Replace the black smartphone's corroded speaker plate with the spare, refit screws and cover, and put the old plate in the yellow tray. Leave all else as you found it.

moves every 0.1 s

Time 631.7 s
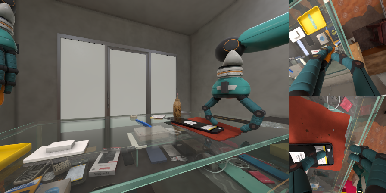C500 R564521323500600499559500419056t500463636i512536636m488536636e623448277 L402491312507600497401507512000t500492636i512478656m488485655e403448241 E478500

hold
hold
hold
hold
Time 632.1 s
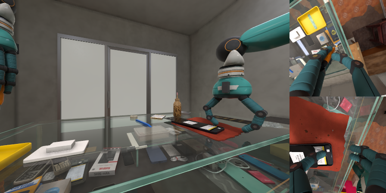C500 R564521322500600500559500419056t500463636i512536636m488536636e623448277 L402491312507600497401507512000t500493637i512478656m488485655e403448241 E478500

R501502500
R500504500
R500505500
R500505500
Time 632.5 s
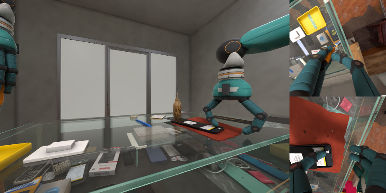C500 R564523323500600500559500419056t500463635i512536636m488536636e623449277 L402491312507600497401507512000t500493637i512478656m488485655e403448241 E478500

R500503500
Rt500499500
R500502500500500500500
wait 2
Rt500498501
R501502499
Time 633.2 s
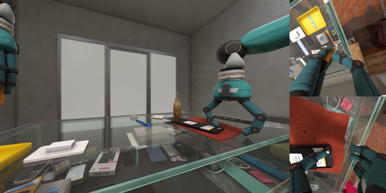C500 R564523323500600500559500419055t500464635i512536636m488536636e623449277 L402491312507600497401507512000t500492636i512478656m488485655e403448241 E478500

hold
Rt500498501
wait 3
R501502499t500498502
hold
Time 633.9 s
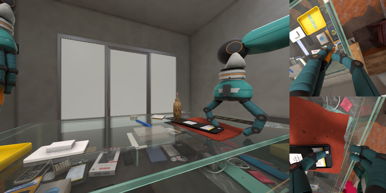C500 R564523322499600501559501419056t500463635i512536636m488536636e623449277 L402491312507600497401507512000t500493637i512478656m488485655e403448241 E478500

hold
R501502499
hold
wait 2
R500501500
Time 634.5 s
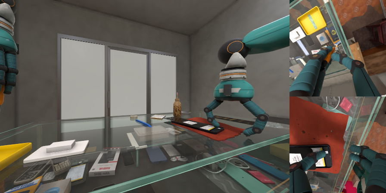C500 R565523322499600500559501419057t500462636i512536636m488536636e624449276 L402491312507600497401507512000t500493636i512478656m488485655e403448241 E478500

hold
R500501500
hold
Rt500499500
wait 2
R500496500t500493507i500504509m500504509
